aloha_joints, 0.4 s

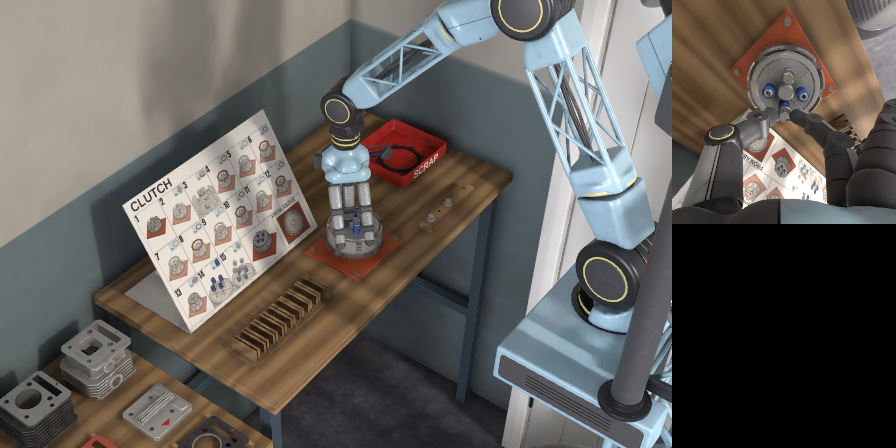R joints 6 28 14 110 -9 43 -127, 668 50 115, 0 1 -100, -76 65 0, 14, tips 0 -20 176, 30 125 157, 0 18 178, -30 123 159. Torso joints 487. Base. Camera -359 1367 1486, 48 -60 -65, -78 -63 1
[0.113, 0.482, 0.241, 1.927, -0.155, 0.744, -2.225, 0.09, 0.000, -0.020, 0.176, 0.030, 0.125, 0.157, 0.000, 0.018, 0.178, -0.030, 0.123, 0.159, 0.487, 0.000, 0.000, 0.000]

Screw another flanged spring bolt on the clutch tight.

[0.116, 0.482, 0.243, 1.929, -0.157, 0.744, -2.232, 0.00, 0.000, -0.015, 0.176, 0.030, 0.124, 0.157, 0.000, 0.013, 0.178, -0.030, 0.125, 0.156, 0.487, 0.000, 0.000, 0.000]
